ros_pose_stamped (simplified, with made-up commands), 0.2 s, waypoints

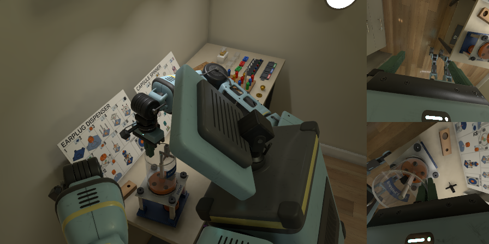R 479 -79 265, -1 0 -100, 97 -26 0, 3. L 398 291 356, 0 -1 -100, 0 -100 1, 110. Base. Camera 41 583 1048, 33 -70 -63, -91 -43 1
right_pose: {position: {x: 0.4789, y: -0.0786, z: 0.2652}, orientation: {x: -0.794, y: -0.608, z: 0.003, w: 0.000}}
right_gripper: {position: 0.0033}
left_pose: {position: {x: 0.3979, y: 0.2910, z: 0.3558}, orientation: {x: 1.000, y: 0.001, z: 0.000, w: 0.004}}
left_gripper: {position: 0.1100}
base: {forward: 0.0000, left: 0.0000, turn_left: 0.000}

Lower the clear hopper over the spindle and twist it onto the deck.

right_pose: {position: {x: 0.4780, y: -0.0790, z: 0.2611}, orientation: {x: -0.794, y: -0.607, z: 0.004, w: 0.001}}
right_gripper: {position: 0.0001}
left_pose: {position: {x: 0.3978, y: 0.2911, z: 0.3558}, orientation: {x: 1.000, y: 0.001, z: 0.000, w: 0.004}}
base: {forward: 0.0001, left: 0.0002, turn_left: 0.000}
